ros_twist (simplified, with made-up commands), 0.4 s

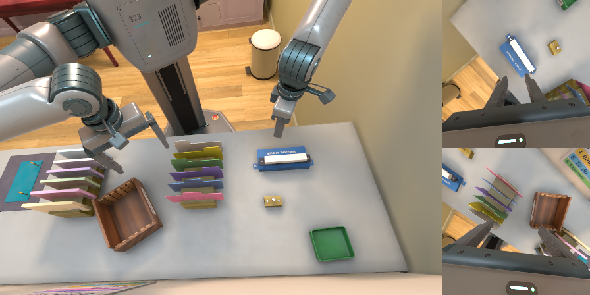R 468 -233 275, 0 0 -100, 0 -100 0, 128. L 569 172 192, -1 0 -100, 55 -83 0, 48. Base. Camera 823 -132 789, -44 16 -88, 51 85 -10

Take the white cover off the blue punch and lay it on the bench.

right_twist: {linear: {x: 0.000, y: 0.000, z: 0.000}, angular: {x: 0.00, y: 0.00, z: 0.00}}
right_gripper: {position: 0.128}
left_twist: {linear: {x: 0.076, y: -0.007, z: -0.080}, angular: {x: 0.00, y: 0.00, z: 0.66}}
left_gripper: {position: 0.048}
cmd_vel: {linear: {x: 0.000, y: 0.000}, angular: {z: 0.000}}
